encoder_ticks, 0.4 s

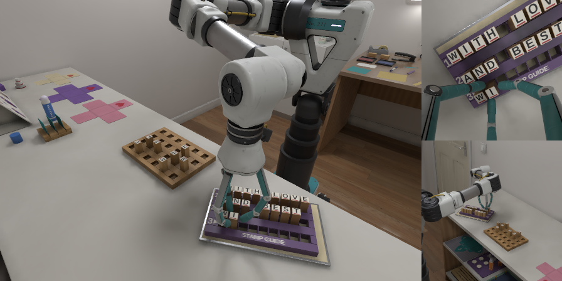R joints 105 10 -106 83 99 -78 15, 651 54 55, 3 -1 -100, 56 83 1, 26, tips 0 -20 200, 16 10 199, -17 10 200. Torso joints 278. Base. Camera 950 221 477, -66 -51 -56, -61 79 0
3238,2161,847,2993,3170,1166,2218,26,0,-20,200,16,10,199,-17,10,200,278,0,0,2048

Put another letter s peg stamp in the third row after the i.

3280,2236,862,3078,3188,1142,2177,26,0,-19,200,17,10,199,-17,10,200,278,0,0,2048
